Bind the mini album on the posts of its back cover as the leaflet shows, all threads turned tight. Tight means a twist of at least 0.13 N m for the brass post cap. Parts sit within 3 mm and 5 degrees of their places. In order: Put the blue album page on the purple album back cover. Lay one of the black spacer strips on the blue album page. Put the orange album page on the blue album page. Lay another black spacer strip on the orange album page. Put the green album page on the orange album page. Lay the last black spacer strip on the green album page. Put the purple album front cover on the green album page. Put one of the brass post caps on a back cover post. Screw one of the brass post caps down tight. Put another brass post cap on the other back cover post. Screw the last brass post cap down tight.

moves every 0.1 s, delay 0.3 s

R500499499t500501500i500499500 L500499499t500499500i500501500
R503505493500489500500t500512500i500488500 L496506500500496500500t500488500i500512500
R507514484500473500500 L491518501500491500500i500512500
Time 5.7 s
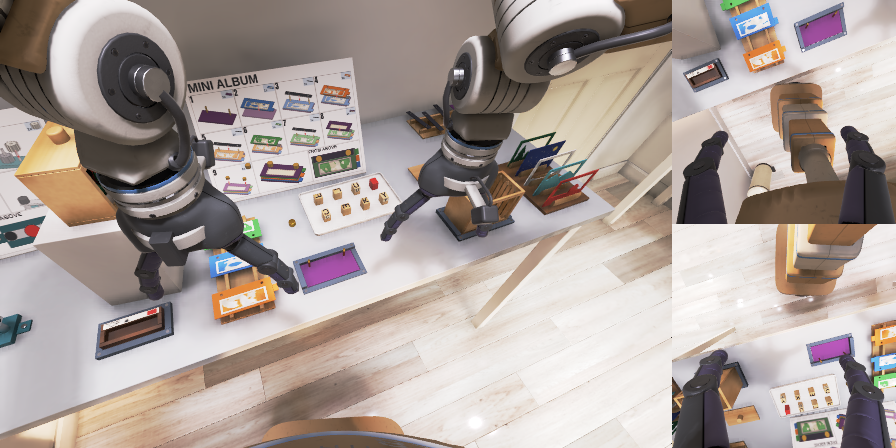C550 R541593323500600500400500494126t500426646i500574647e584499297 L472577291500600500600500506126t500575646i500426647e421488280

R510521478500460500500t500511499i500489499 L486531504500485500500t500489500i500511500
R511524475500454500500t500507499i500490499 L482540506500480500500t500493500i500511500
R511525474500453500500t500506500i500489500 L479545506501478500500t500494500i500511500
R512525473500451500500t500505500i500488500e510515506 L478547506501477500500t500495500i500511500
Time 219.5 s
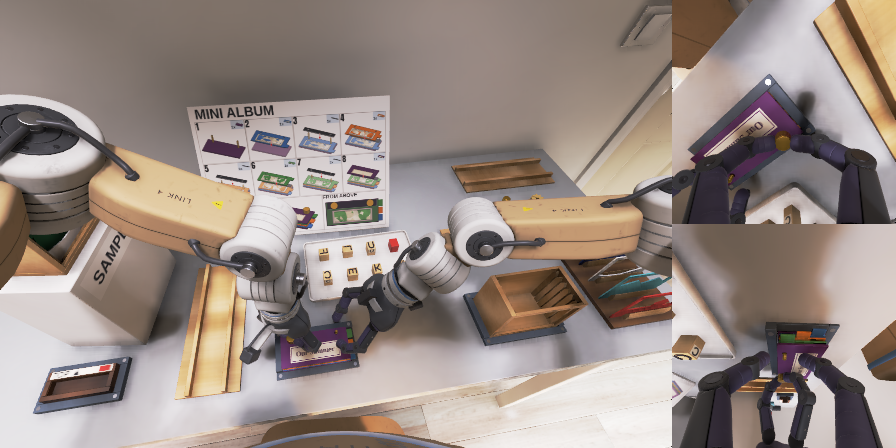C550 R505642303443581490516499401032t500476646i500524646e595564301 L483646300500600500413500550012t500514629i500485631e439544301

L497499497500528500500
Ri500503503 L497499497500521501500
L497499498500516501500
L497499498500513500500
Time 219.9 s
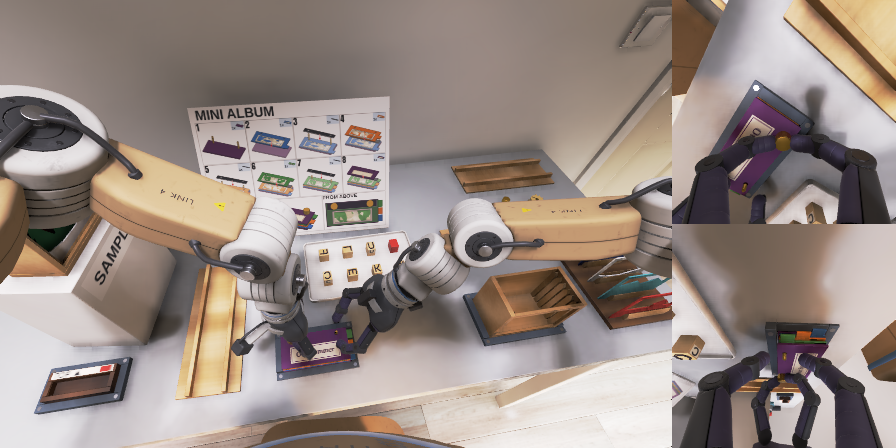C550 R505642303443581490516499401032t500476646i500524646e595564301 L483646300500600500430500572012t500514629i500485631e440543301

Ri500504502 L498499498501512500500
L498499499501512500500
L498499499500517500500
L498499499500525500500e499500500
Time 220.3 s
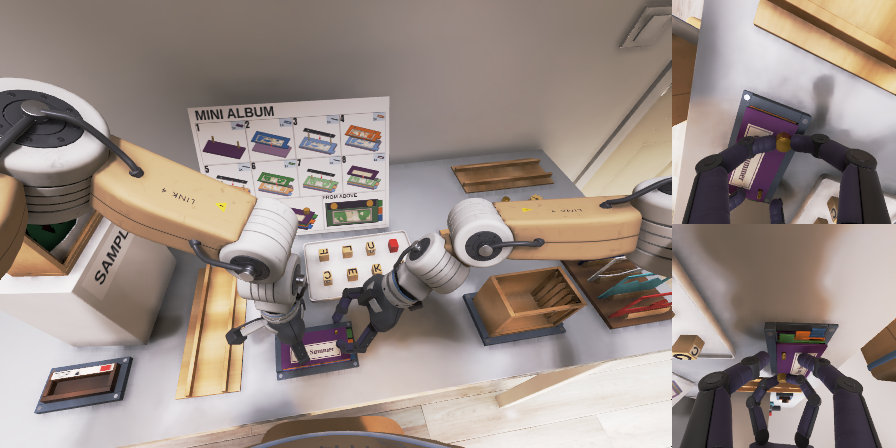C550 R506642303443581490516499401031t500476646i500523647e595564301 L482646300500600500447500585012t500514629i500486631e441541301

L499499499500532500500
L499498499500534500500
L500498499501535500500e500501500
L500498499501535500500
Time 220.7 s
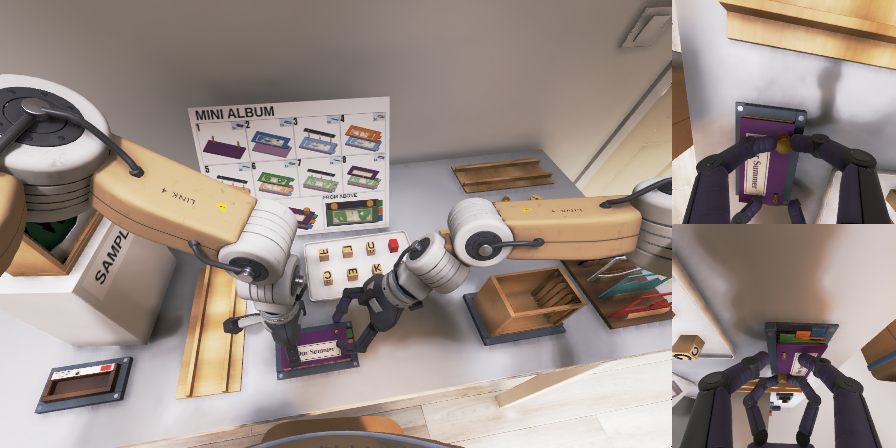C550 R506642304443581490516499401032t500476646i500524647e595564301 L482647300500600500473500596011t500514629i500486630e442541301

L500499498500530500500
L500499499500489500500e501500500
Ri500504501
hold
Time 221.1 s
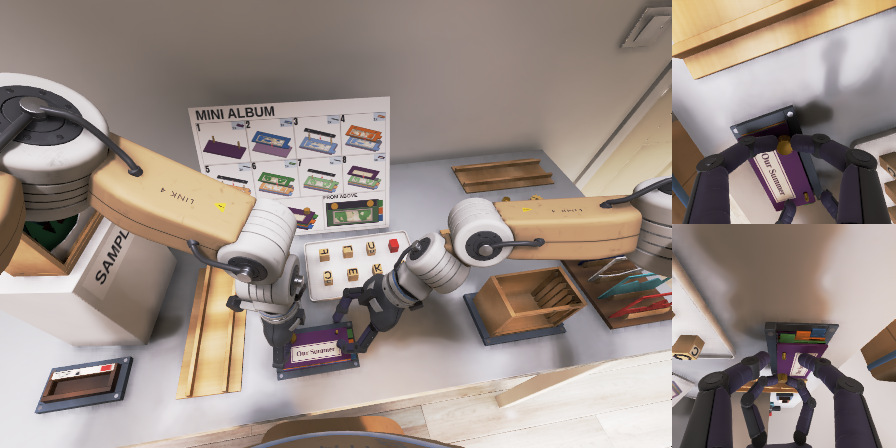C550 R506642303443581490516499401032t500476646i500524647e596564301 L482646300500600500521500598012t500515630i500486631e442540301

hold
Ri500504502
Lt500491495i500514491
Lt500499500i500502500
R500504499 Lt500502500i500498500
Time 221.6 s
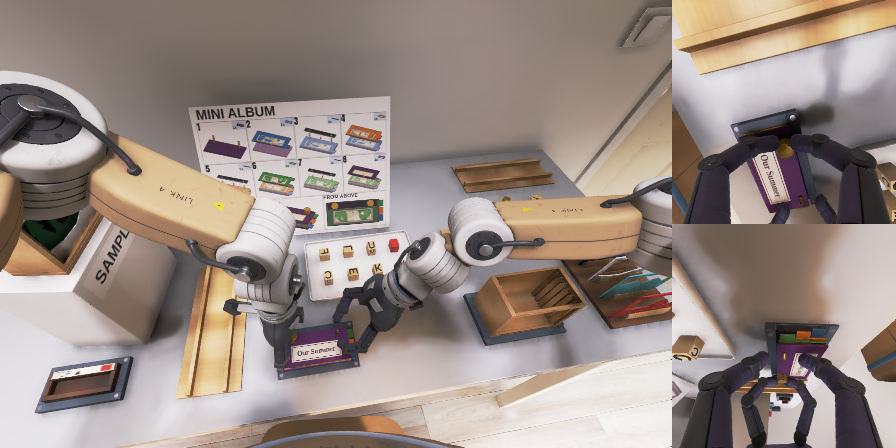C550 R506642304443582490516499401032t500476646i500524646e596564301 L481646300499600500506500600010t500514630i500488630e442540301

Lt500504500i500496500
Ri500504503 Lt500509500i500490499
Lt500512501i500488499
Lt500507500i500491500
Lt500502500i500496501
Li500500501
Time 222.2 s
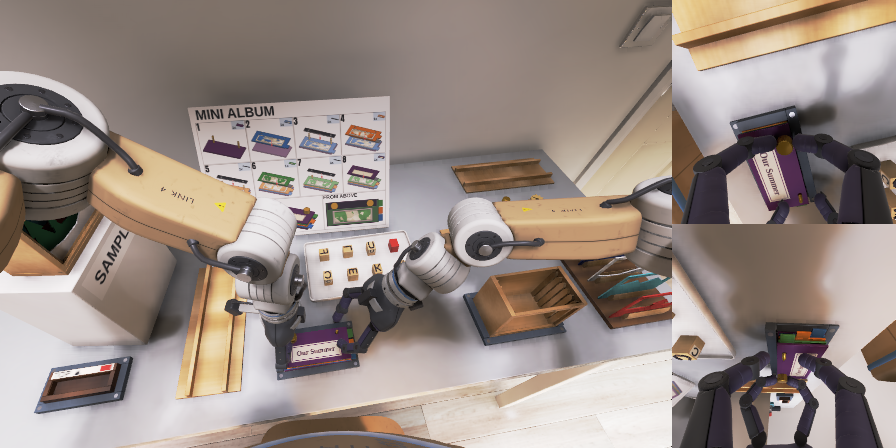C550 R506642304443581490516499401032t500476646i500524646e596564301 L482646300500600500506500600019t500519630i500483630e442540301

hold
Li500501500
hold
hold
L500498498t500499499i500503499
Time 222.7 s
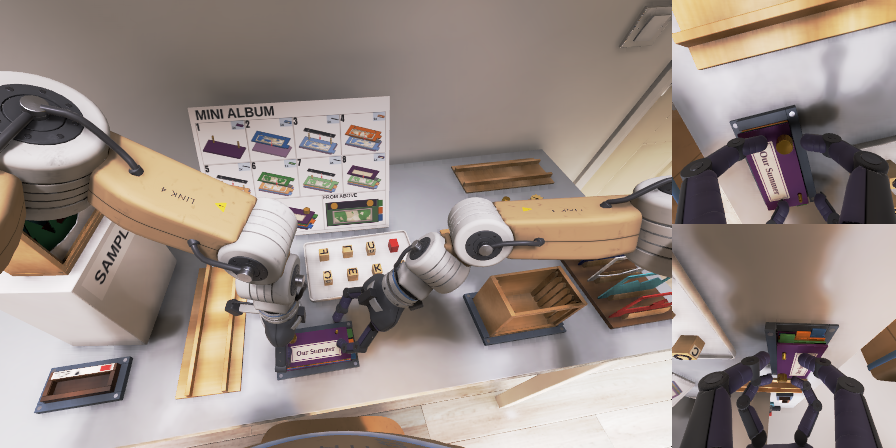C550 R506642304443581490516499401032t500476646i500524647e596564301 L482646300500600500505500600033t500525630i500476631e442540301

Lt500493497i500511495
L500498498t500498499i500504498
L500498499t500492497i500512495
Lt500501501i500500501
Lt500495499i500509498
L499499499500499500500t500502502i500494504
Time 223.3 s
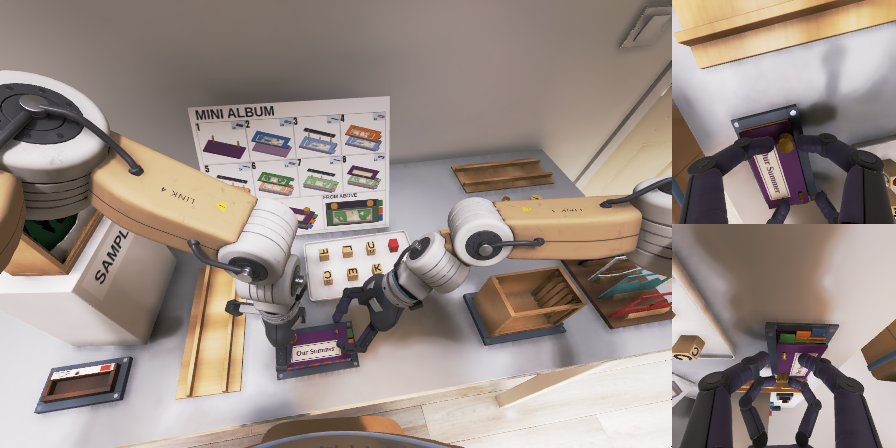C550 R506642304443581490516499401032t500476646i500524647e596564301 L482646300500600500505500600022t500521628i500482628e442540301

L499499499500495500500t500501502i500494504
L499499499500491500500i500492504
L499499499500493500500t500501501i500496501
Li500499500
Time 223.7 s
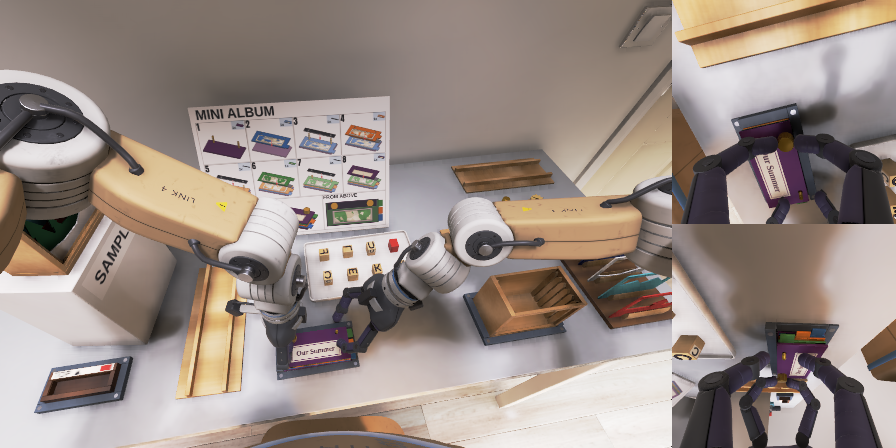C550 R506642304443581490516499401032t500476646i500524647e596564301 L483646300500600500504500600017t500519629i500485629e442540301

Li500501499
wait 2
L500500500
hold
L500500500
hold
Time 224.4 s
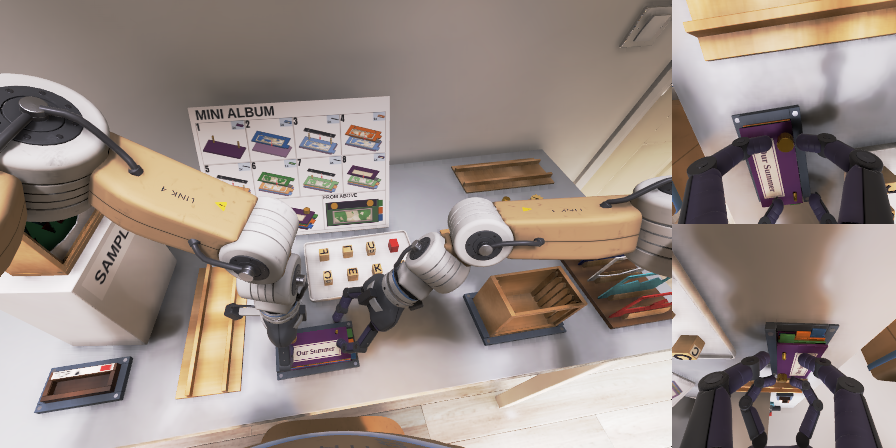C550 R506642304443581490516499401032t500476646i500524647e596564301 L482646300500600500496500600024t500520630i500480630e442540301

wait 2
Lt500495500i500505500
hold
Li500505500
Lt500497500i500505500
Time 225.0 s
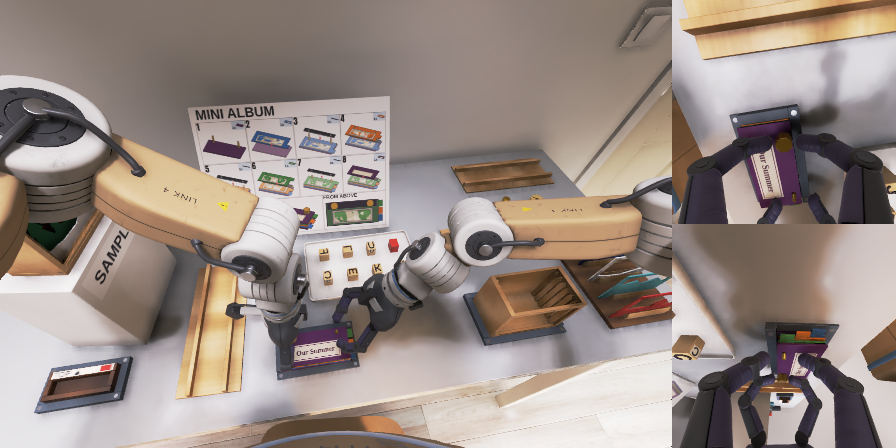C550 R506642304443581490516499401032t500476646i500524647e596564301 L483646300500600500497500600024t500520630i500480630e442541301

Lt500499498i500504498
Lt500493495i500514492
Lt500487491i500522485
Lt500485490i500523483
Ri500505502 L500498500500505500500t500484490i500524483
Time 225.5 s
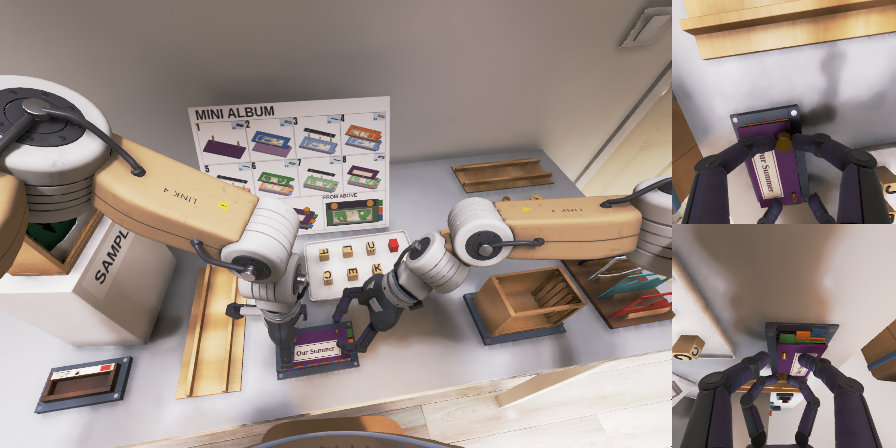C550 R506642304443581490516499401032t500476646i500524647e596564301 L483646300500600500497500600014t500516630i500485631e442541301

L500498500500514500500i500524484
L499498499501522500500
L499498499501525500500e497502500
L499498499500519500500
